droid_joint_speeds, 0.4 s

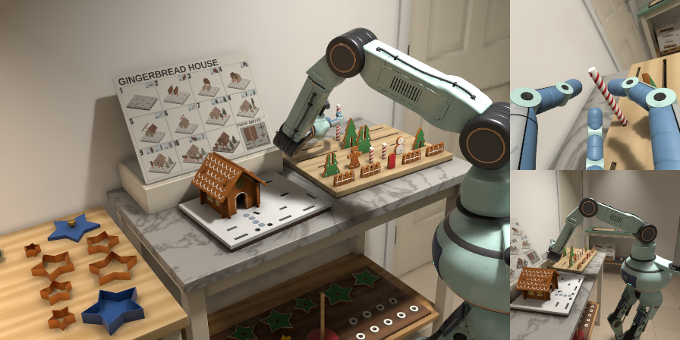R joints 21 56 88 -93 85 -60, 423 -448 990, -28 -96 -1, -49 15 -86, 34, tips 0 -25 147, 21 12 146, -22 13 147. Torso joints 289. Camera 101 1226 1628, 30 -85 -44, -95 -31 -5

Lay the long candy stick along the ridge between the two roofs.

[0.03, 0.01, -0.01, -0.02, -0.02, -0.02, 0.76, 0.000, 0.000, 0.000, 0.000, 0.000, 0.000, 0.000, 0.000, 0.000, 0.000]
